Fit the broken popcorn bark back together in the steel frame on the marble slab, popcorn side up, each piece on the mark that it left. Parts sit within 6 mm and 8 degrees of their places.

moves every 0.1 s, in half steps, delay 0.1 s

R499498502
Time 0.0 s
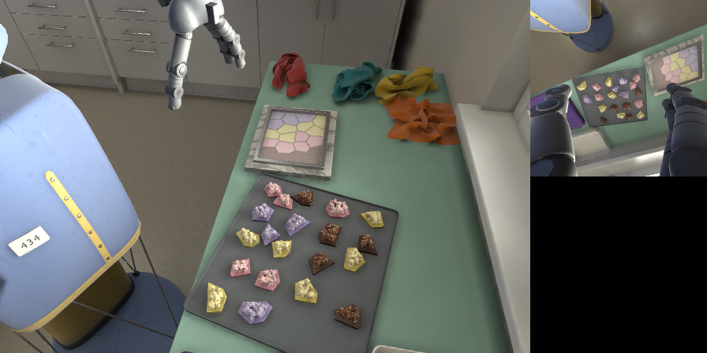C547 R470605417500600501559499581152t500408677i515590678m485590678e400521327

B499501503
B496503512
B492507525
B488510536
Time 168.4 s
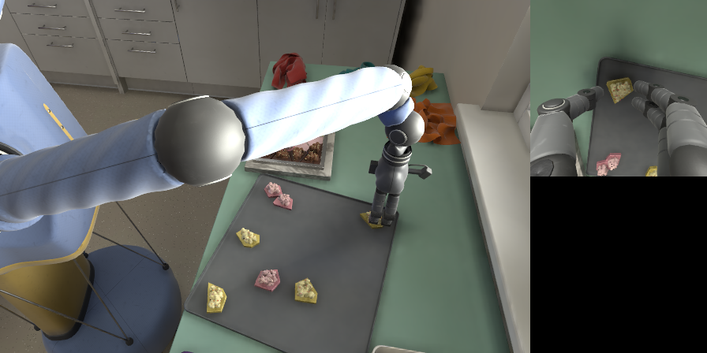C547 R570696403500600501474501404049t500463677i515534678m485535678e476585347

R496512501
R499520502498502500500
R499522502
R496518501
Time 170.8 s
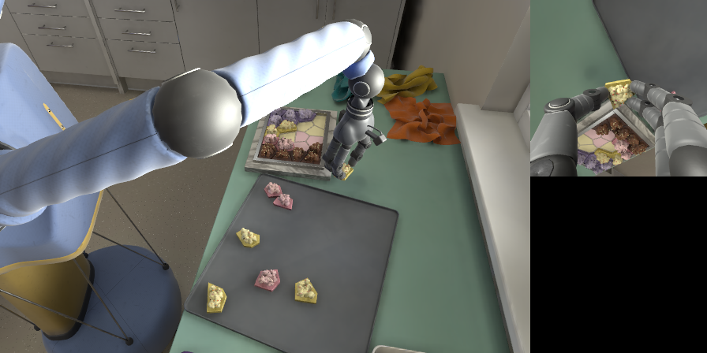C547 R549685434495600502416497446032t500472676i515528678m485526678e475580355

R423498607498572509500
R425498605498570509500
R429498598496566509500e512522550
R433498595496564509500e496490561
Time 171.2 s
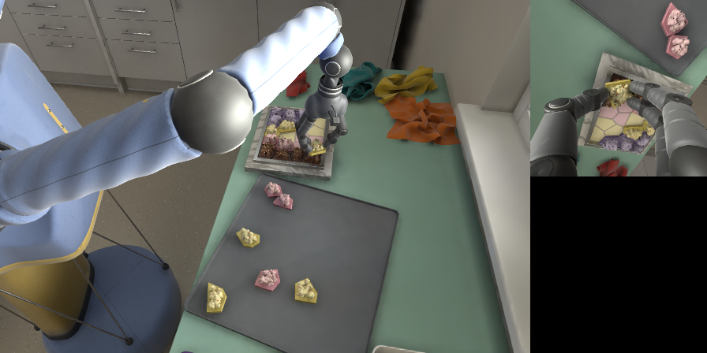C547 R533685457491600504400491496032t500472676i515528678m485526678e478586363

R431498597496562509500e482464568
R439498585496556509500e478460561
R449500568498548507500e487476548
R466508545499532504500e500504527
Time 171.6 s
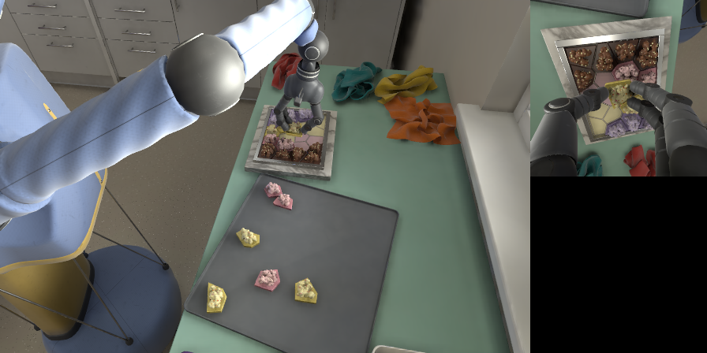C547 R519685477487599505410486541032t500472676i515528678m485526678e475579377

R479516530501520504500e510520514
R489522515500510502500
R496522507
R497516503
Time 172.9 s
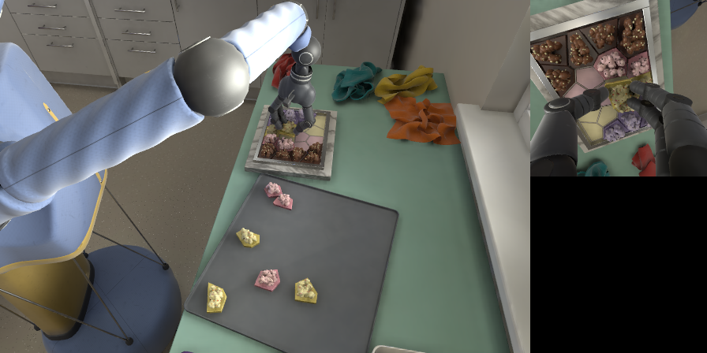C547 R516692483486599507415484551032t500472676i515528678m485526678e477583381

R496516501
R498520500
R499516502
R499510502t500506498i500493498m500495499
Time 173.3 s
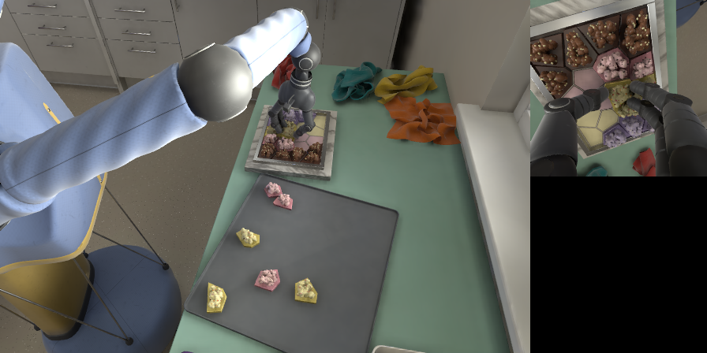C547 R516696483485599507415484551032t500472676i515528678m485526678e478585381

Rt500502500i500498500m500499500
R496498501t500499500i500501500m500501500
R495490503t500498500i500502500m500502500
R497482503t500498500i500502500m500503500
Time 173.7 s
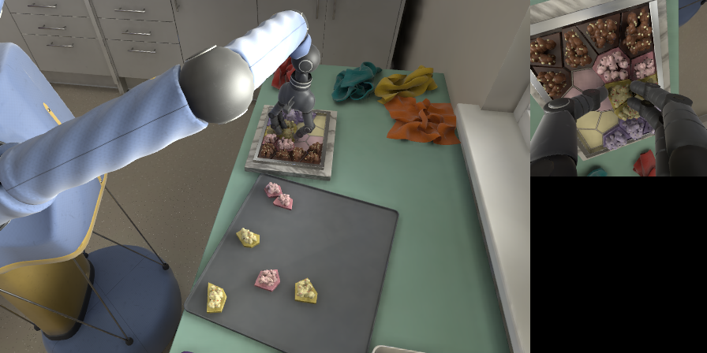C547 R516696483486599507415484551035t500471677i515529678m485527678e478586381

R497470497500496498500i500502500
R495462489500492498500t500497500i500504500m500505500
R491470473501482498500t500496500i500503500
R486484452501470496500
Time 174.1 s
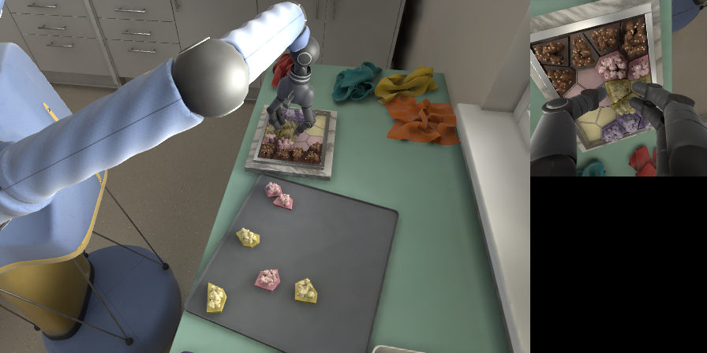C547 R515690481486599507413485546041t500468677i515532678m485531678e477582380

R479494425502454491500e483464438
R472496404503440489500e476456417
R467496384503428489500e470454404
R466496379501422489500
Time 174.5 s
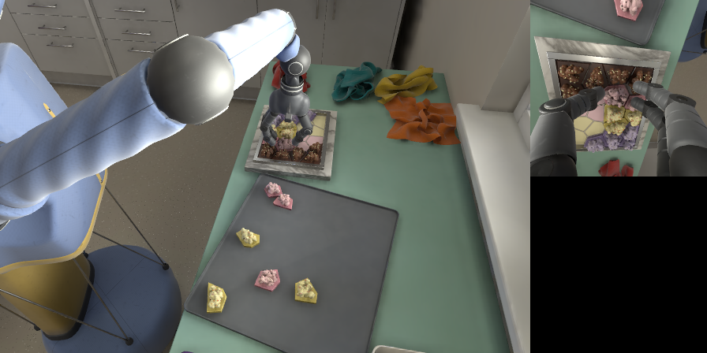C547 R510690463492600505401491508045t500465677i515533678m485533678e472574365

R467498384500426490500
R469504392498432490500
R476510417496446493500e472478443
R484518444497464497500e484490467
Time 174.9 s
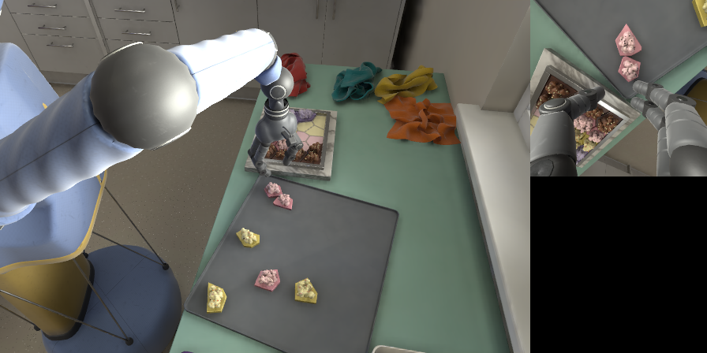C547 R503690437499600502410500455045t500465677i515533678m485533678e464565344

R490522469498480499500e498504482
R494522485498490499500
R497514495
R498506500
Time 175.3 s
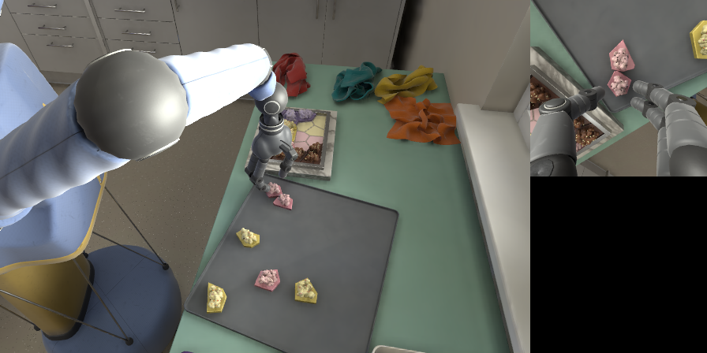C547 R502695431500600501418500443045t500465677i515533678m485533678e461564338

hold
hold
hold
R497504503
R496512501
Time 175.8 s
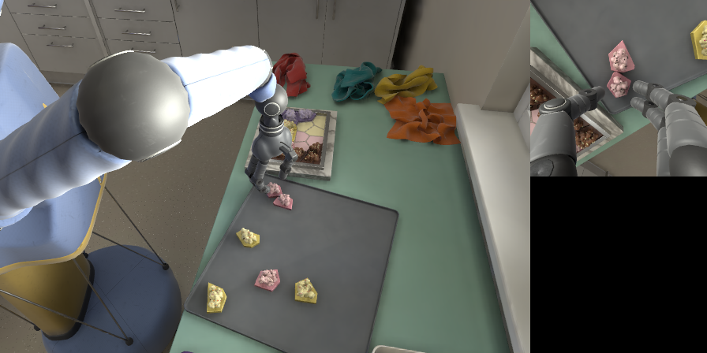C547 R502696431500600500418500443045t500465677i515533678m485533678e462564338

R498518500
R499518502
R499514502
R497508503t500505500i500495500m500495500
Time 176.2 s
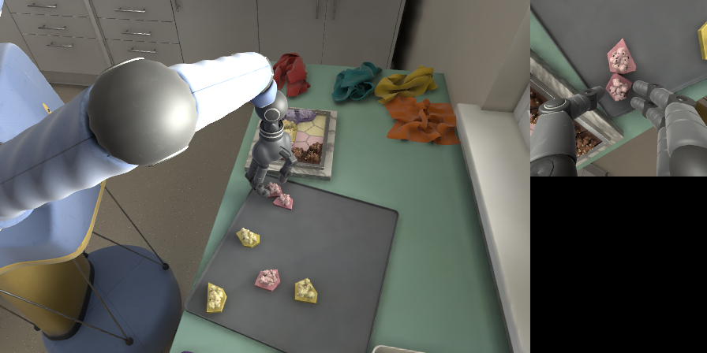C547 R502700431500600500418500443045t500465677i515533678m485533678e464567339

R496504501t500513500i500487500m500488500
R498500500i500487500m500488500
Rt500509500m500487500
Rt500503498i500496498m500500499
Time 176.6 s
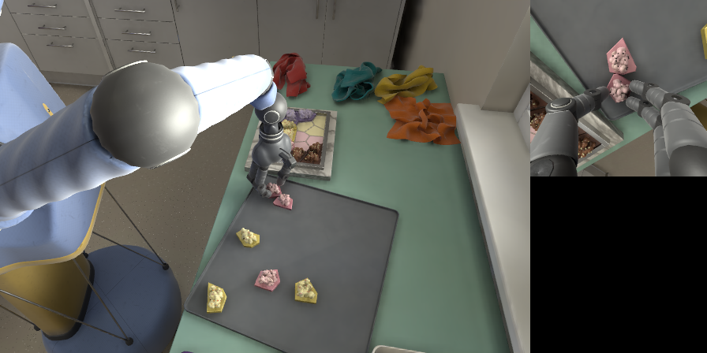C547 R501701431500600500418500443031t500473678i515527680m485524679e464568339

Rt500507497i500494497m500498498
Rt500510496i500492496m500496497
Ri500491497
R499496502
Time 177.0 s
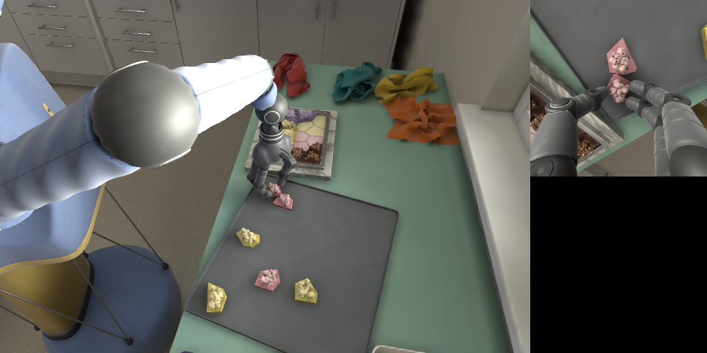C547 R502702431500600500418500443030t500473677i515527678m485524678e464568339

R499490502
R499482502
R499464502500502500500
R499444504500506500500e481474498
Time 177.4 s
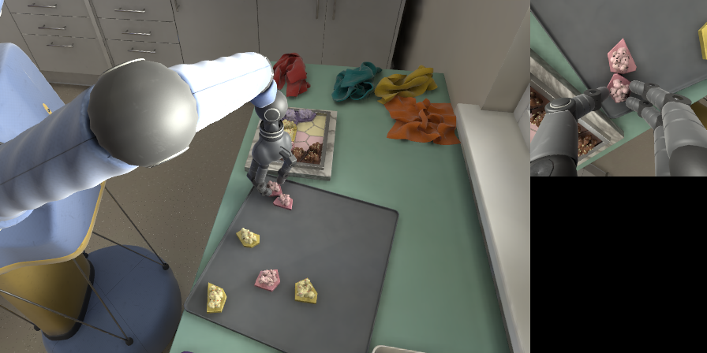C547 R502699431500600500418500443030t500473677i515527678m485524678e464567339

R502436510498518500500
R506440517498534500500
R513460528499552502500
R517478535497568503500e516512533
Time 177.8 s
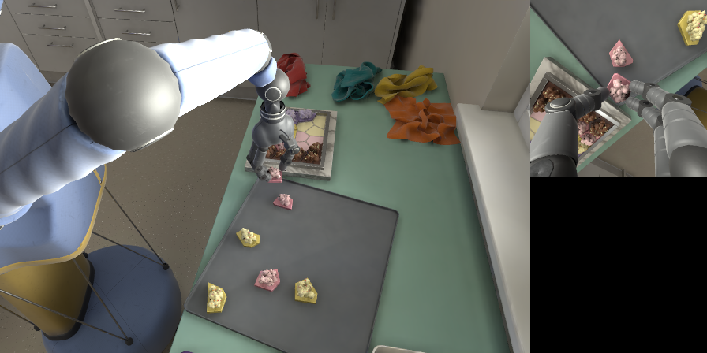C547 R503686434500600500408500460030t500473677i515527678m485524678e460561339

R520492540495580503500e525520543
R521494544494586501500e529526544
R521498544494588501500e529532544
R521498544494590501500e530534546
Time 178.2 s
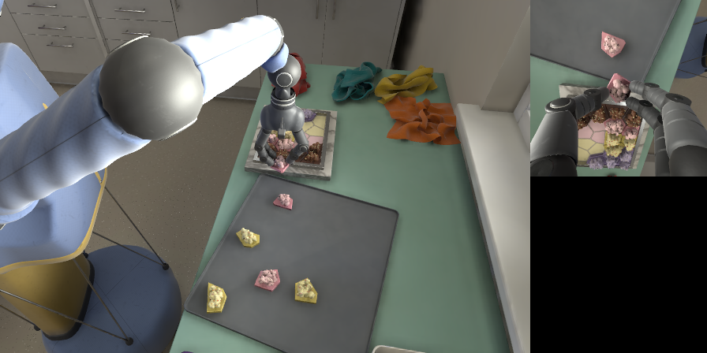C547 R508685442496600498402497522030t500473677i515527678m485524678e465565348

R521500544494590499500e528534549
R522498546492590500500e523526552
R521500544492588500500e509506562
R521496542491586498500e505502561
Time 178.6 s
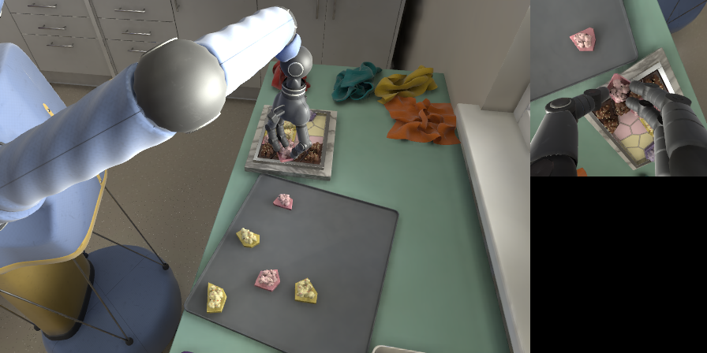C547 R514685451493600496439498579030t500473677i515527678m485524678e470571359

R519496543491586498500e501500564
R521498542491584498500e505508561
R523498542489584497500e503508563
R521500542489586497500e502508565
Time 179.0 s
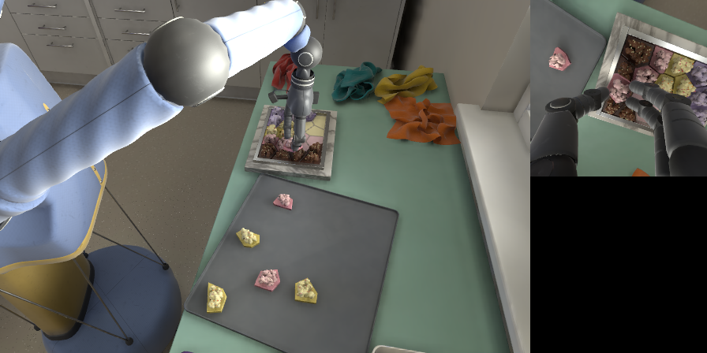C547 R519685460490599495501505600030t500473677i515527678m485524678e471571372

R519498543489586497500e494500567
R520498540489584497500e491498570
R517496537491574496500e498510558
R514500532491562496500e498512550
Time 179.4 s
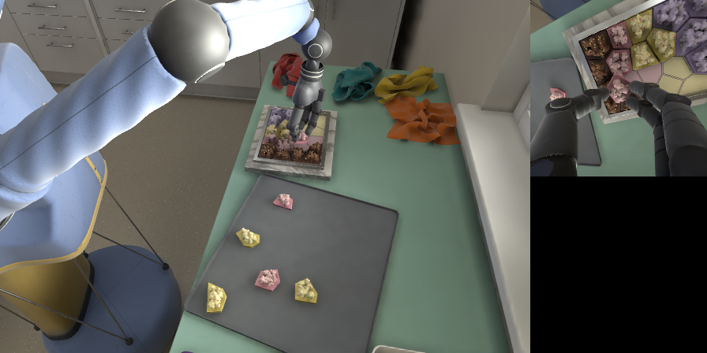C547 R524685469488599493561514578030t500473677i515527678m485524678e469570387

R510508522493544498500e497510540
R506514515495528497500e504516524
R502520508498514499500e511522510
R499524502e513524503
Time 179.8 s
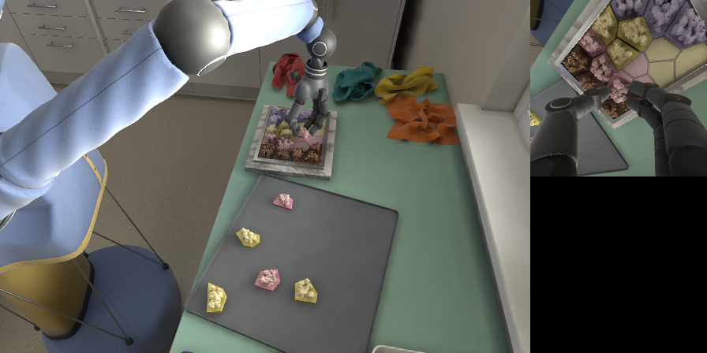C547 R526688473487599492582516556030t500473677i515527678m485524678e469572396

R498518500e508516498
R498508500501500498500
hold
R497498503500500500500
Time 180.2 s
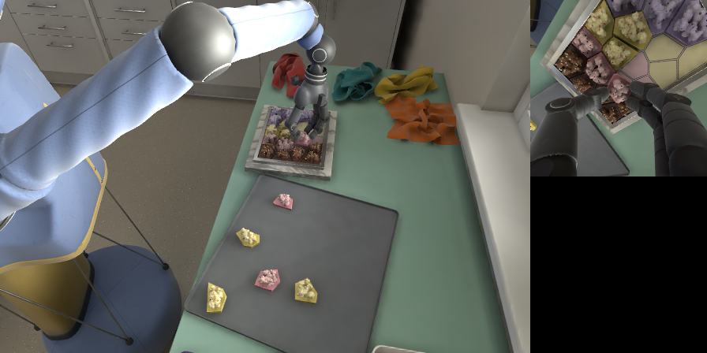C547 R526691473487599492582515555030t500473677i515527678m485524678e471575395

hold
hold
R498498500
hold
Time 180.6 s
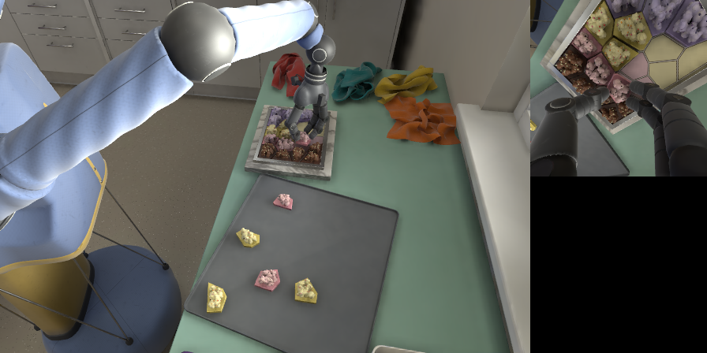C547 R526691474487599492582515555030t500473677i515527678m485524678e471575395

hold
R498502500499502502500
R500508500497504503500
R500514500497502503500
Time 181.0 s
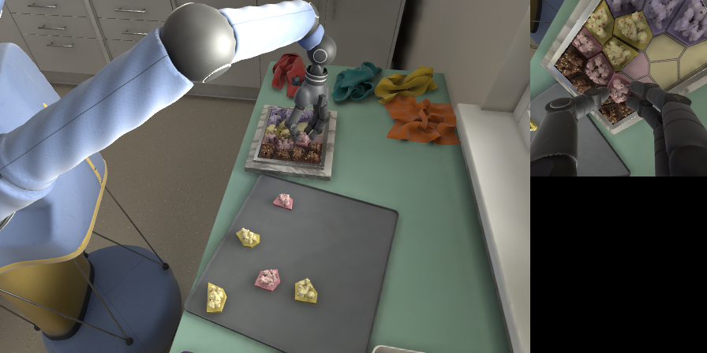C547 R526692473486599492583517554030t500473677i515527678m485524678e471575396

R498518500
R498516500
R498510500i500492498m500496499
Rt500504499i500496499m500498500
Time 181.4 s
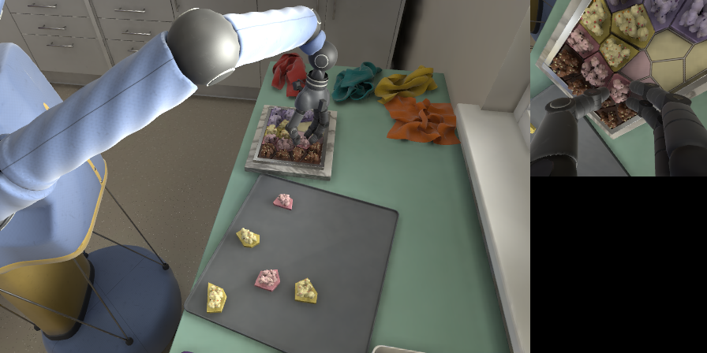C547 R527696473484598491583518553030t500473677i515527678m485524678e472578397

Rt500499500i500501500m500501500
R496494501t500498500i500502500m500502500
R496488499t500496500i500502500m500503500
R498476499i500502500
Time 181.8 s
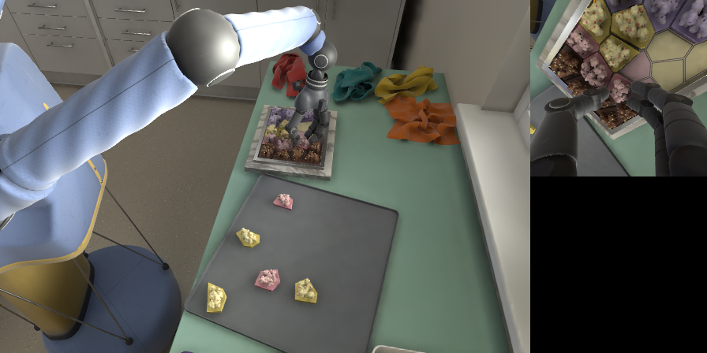C547 R526696473485598491583518553033t500472677i515530679m485526678e472578397

R497464497500496500500i500501500
R496468491502486501500t500492500i500506500m500508500
R491480482504476501500t500493500i500505500e491478488
R490490467507460502500t500495500e489474474
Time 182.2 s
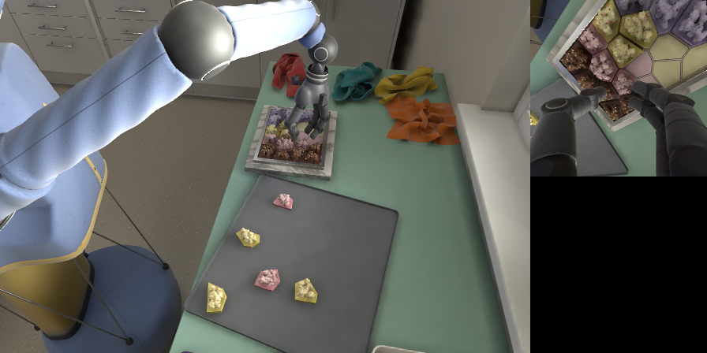C547 R526690471485598491578517560044t500466677i515533679m485531678e470575396

R487494454509442504500t500499500e490470459
R484498442512428505500i500500499e488466450
R482496434514420505500e482462445
R481498433514416505500e478460446
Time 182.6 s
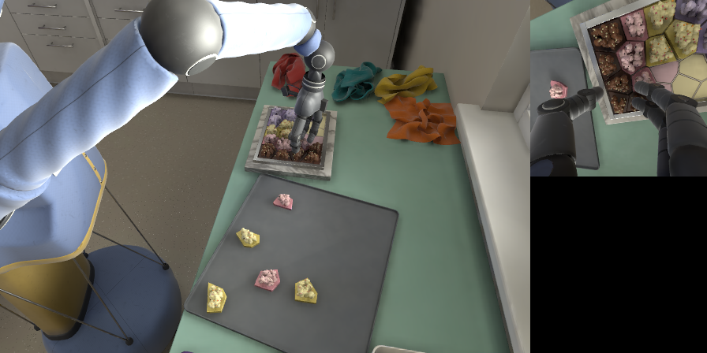C547 R523689460486599492541513590049t500463677i515535678m485535678e467566386

R481496433511416503500e475460450
R481496431511412503500e473460451
R481498431512414505500e471462456
R483496430512414505500e469462458
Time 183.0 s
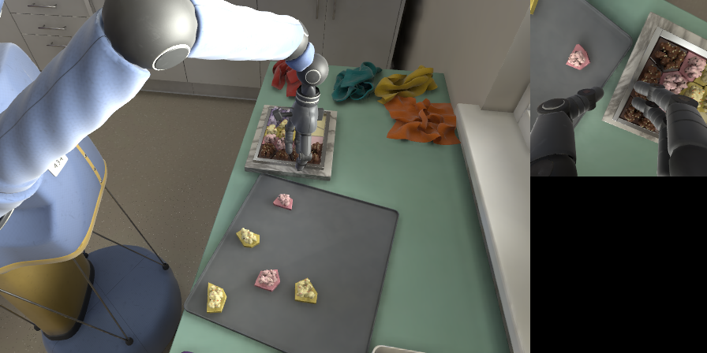C547 R519689445489599493476504597049t500463677i515535678m485535678e461556374

R481496431511414503500e468464461
R481496431511412501500e467464465
R481496431509412502500e466466469
R481496433509416502500e467468473
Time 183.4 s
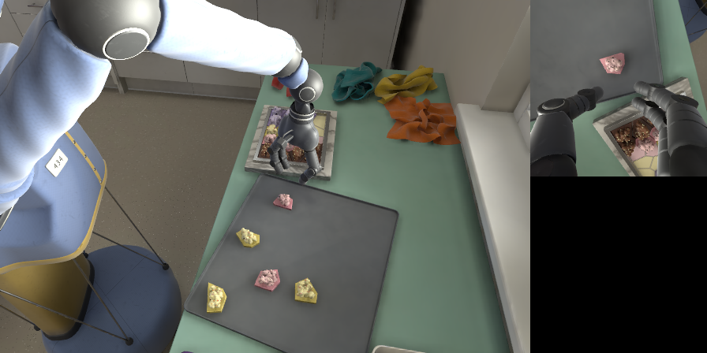C547 R515689429491599495421496561049t500463677i515535678m485535678e452547364

R481498433509416502500e472476464
R482496434507418502500e484492444
R484496434507418502500e491504432
R484498436506418501500e492508428
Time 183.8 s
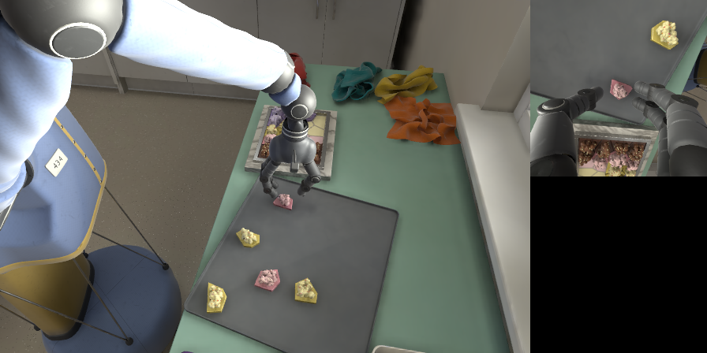C547 R511689414493600496400493500049t500463677i515535678m485535678e445541355

R482498436506416501500e492508426
R482496434504416501500e490510424
R480496435504418501500e488514425
R480496435504416501500e485516423
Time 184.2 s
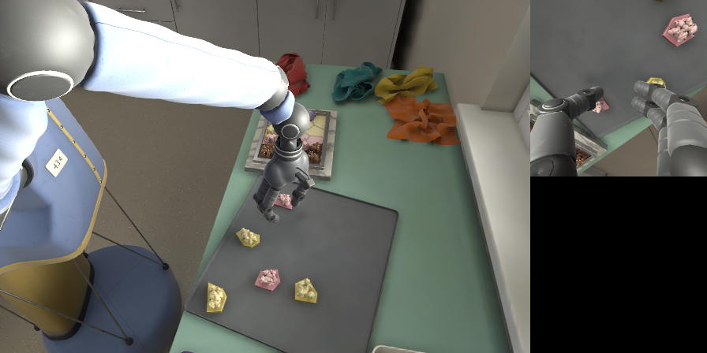C547 R507689399495600497420494440049t500463677i515535678m485535678e442542338

R483496438504418499500e486518425
R483498438504420499500e484520426
R482498436502420500500e482522426
R482496436502420500500e480524427
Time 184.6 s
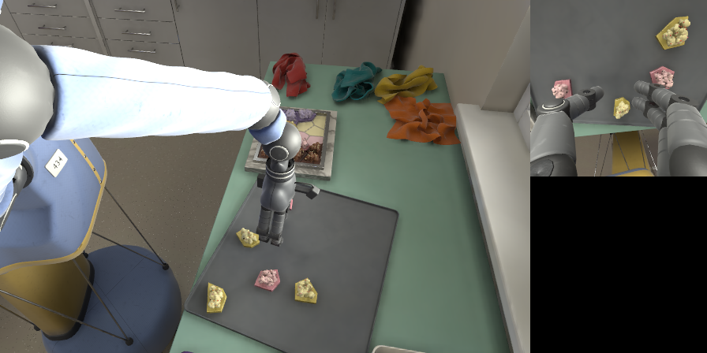C547 R503689384497600499471498404049t500463677i515535678m485535678e437545320

R483496438502420500500e480526427
R483498438502420500500e478530427
R484500442501424498500e482546420
R485502446501430498500e491564412
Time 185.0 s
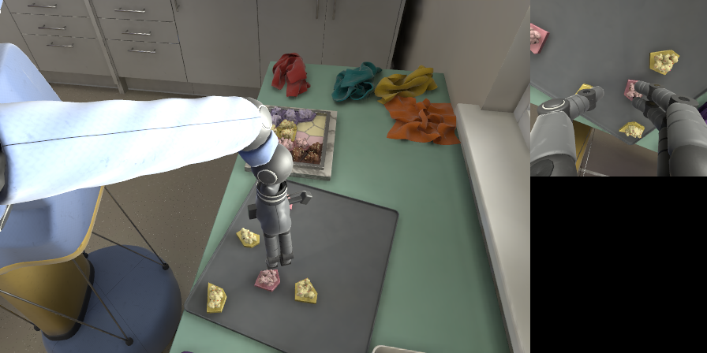C547 R500689370499600500531501405049t500463677i515535678m485535678e431551303

R487510456500442500500e499570422
R490520469498458500500e507562445
R494522485498474499500e512550464
R497520495500488498500e513540476
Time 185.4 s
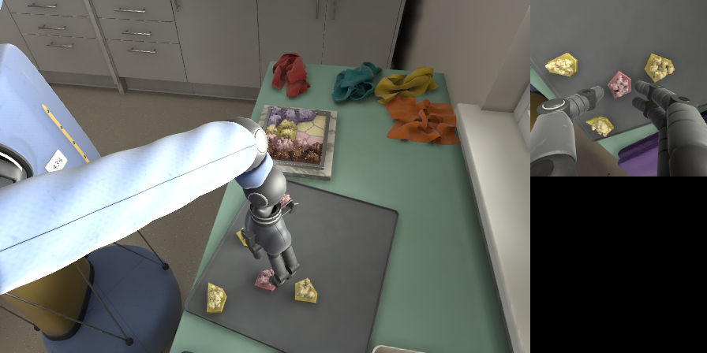C547 R498693361500600501566501425049t500463677i515535678m485535678e429564286

R498516499500496500500e513532485
R496510501e511528487
Re508520490
R498498500
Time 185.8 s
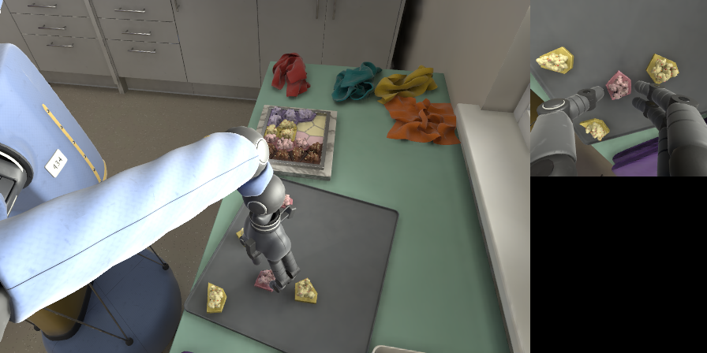C547 R497696361500600501568501427049t500463677i515535678m485535678e431571282

hold
hold
R499502502e507516494
R498510500e510526491
R498516500e511532487
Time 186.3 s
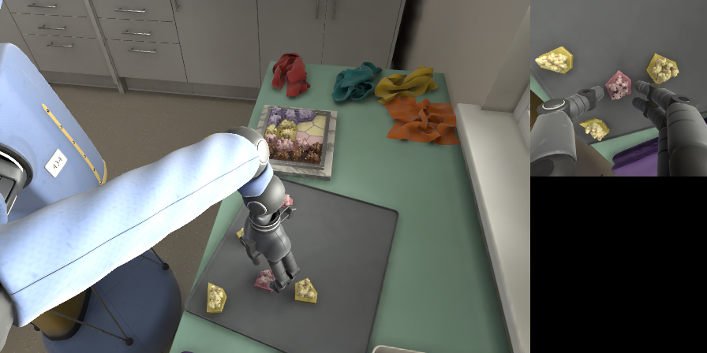C547 R497697361500600501568500427049t500463677i515535678m485535678e432573281

R496518501e514534488
R496514501e511524493
R499510502t500504500i500496500m500495500e508514498
Rt500512500i500489500m500487500e504508499
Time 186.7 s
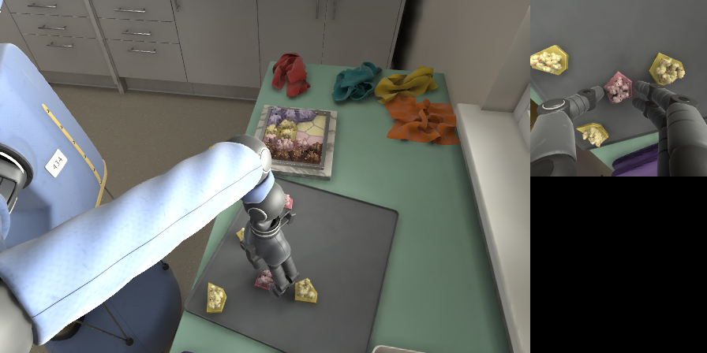C547 R497701360500600501568500427049t500463677i515535678m485535678e434578279

Rt500512500i500489500
Rt500508500i500489500m500498500
Rt500502498i500500499m500498498
Rt500505497i500498498m500495497
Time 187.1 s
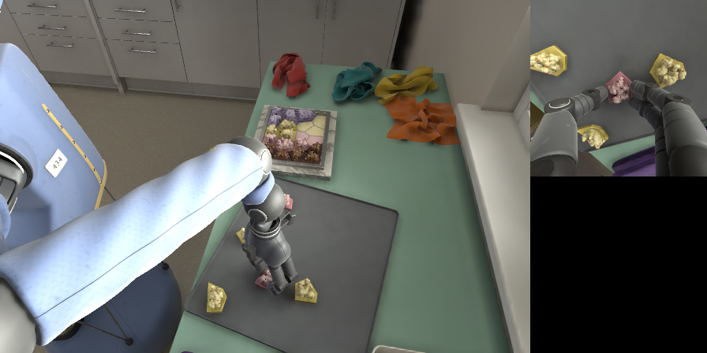C547 R497702360500600501568500427036t500470678i515528679m485528679e434578279

Rm500495498
R499492502t500506498i500496499
R499484502
R499466504498502500500
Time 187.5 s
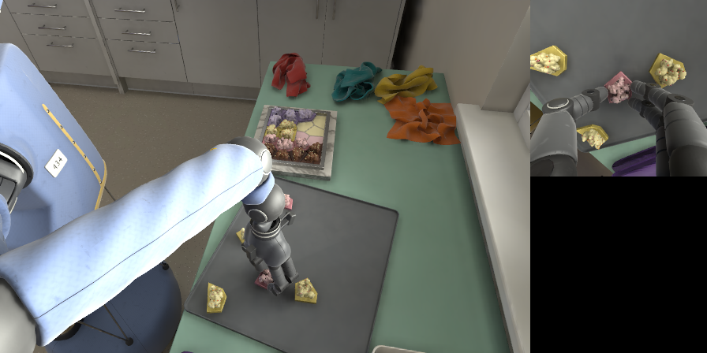C547 R497701360500600501568500427035t500471676i515529678m485528678e434578279

R500450510498506500500
R504442524500516498500
R510442541500528500500
R519456567500546500500
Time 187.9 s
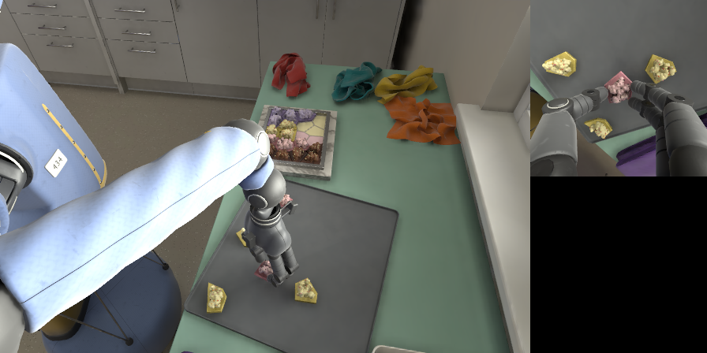C547 R498692363501600500563500423035t500471676i515529678m485528678e433574281

R526474588498560500500t500507499i500495499m500495499e550482568
R529488602500570500500t500507498m500494499e559488580
R531496610500576500500t500508498i500494499e563498581
R532498612500578500500e566508585
